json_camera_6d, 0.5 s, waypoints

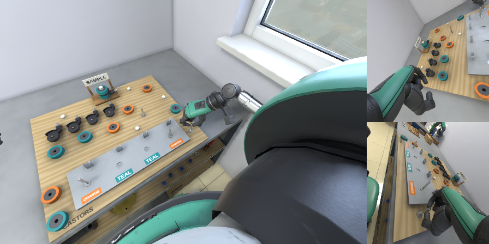R 30 16 612, -14 58 80, -99 -6 -12, 2, tips 17 34 107, 19 58 108, 6 44 74, -10 40 66, -21 39 59. L -532 93 396, -3 59 81, -26 78 -57, 12, tips 17 -28 107, 17 -66 108, 7 -44 74, -10 -40 66, -22 -39 59. Base. Camera 555, 5 -58 -81
{"right": {"position": [0.030, 0.016, 0.612], "rotation": [0.020, 0.814, -0.581, -0.990, -0.064, -0.123], "gripper": 0.002, "thumb": [0.017, 0.034, 0.107], "index": [0.019, 0.058, 0.108], "middle": [0.006, 0.044, 0.074], "ring": [-0.010, 0.040, 0.066], "little": [-0.021, 0.039, 0.059]}, "left": {"position": [-0.532, 0.093, 0.396], "rotation": [0.965, 0.230, -0.128, -0.261, 0.776, -0.574], "gripper": 0.012, "thumb": [0.017, -0.028, 0.107], "index": [0.017, -0.066, 0.108], "middle": [0.007, -0.044, 0.074], "ring": [-0.010, -0.040, 0.066], "little": [-0.022, -0.039, 0.059]}, "base": [0.000, 0.000, 0.000]}

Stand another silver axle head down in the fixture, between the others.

{"right": {"position": [0.030, 0.018, 0.615], "rotation": [0.020, 0.814, -0.580, -0.990, -0.064, -0.124], "gripper": 0.000, "thumb": [0.017, 0.036, 0.105], "index": [0.019, 0.052, 0.106], "middle": [0.006, 0.044, 0.072], "ring": [-0.010, 0.040, 0.064], "little": [-0.021, 0.038, 0.059]}, "left": {"position": [-0.533, 0.092, 0.396], "rotation": [0.965, 0.230, -0.128, -0.261, 0.776, -0.574], "gripper": 0.012, "thumb": [0.017, -0.028, 0.107], "index": [0.018, -0.066, 0.108], "middle": [0.007, -0.043, 0.073], "ring": [-0.010, -0.040, 0.066], "little": [-0.021, -0.039, 0.059]}, "base": [0.000, 0.000, 0.000]}
